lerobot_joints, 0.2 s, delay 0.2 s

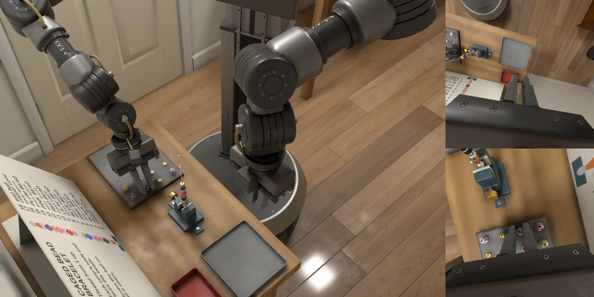R joints 74 17 -109 89 -41 -17 -88, 531 -35 29, 19 36 -91, 88 -47 0, 15. L joints 112 26 -122 79 -71 24 118, 609 281 277, 0 -1 -100, 40 92 -1, 11. Torso joints 831. Base. Camera 1091 430 1045, -57 -26 -78, -41 91 0
{"right_j1.pos": 74.1, "right_j2.pos": 17.5, "right_j3.pos": -108.7, "right_j4.pos": 89.1, "right_j5.pos": -41.3, "right_j6.pos": -17.1, "right_j7.pos": -88.0, "right_grip.pos": 13, "left_j1.pos": 111.9, "left_j2.pos": 25.7, "left_j3.pos": -122.2, "left_j4.pos": 79.2, "left_j5.pos": -71.4, "left_j6.pos": 23.6, "left_j7.pos": 118.2, "left_grip.pos": 10, "t1.pos": 830.6, "forward.pos": 0.0, "left.pos": 0.0, "turn_left.pos": 0.0}

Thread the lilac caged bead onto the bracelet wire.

{"right_j1.pos": 76.2, "right_j2.pos": 17.8, "right_j3.pos": -107.6, "right_j4.pos": 91.7, "right_j5.pos": -43.7, "right_j6.pos": -17.1, "right_j7.pos": -85.5, "right_grip.pos": 9, "left_j1.pos": 111.9, "left_j2.pos": 25.7, "left_j3.pos": -122.2, "left_j4.pos": 79.3, "left_j5.pos": -71.4, "left_j6.pos": 23.5, "left_j7.pos": 118.2, "left_grip.pos": 0, "t1.pos": 830.7, "forward.pos": 0.0, "left.pos": 0.0, "turn_left.pos": 0.0}
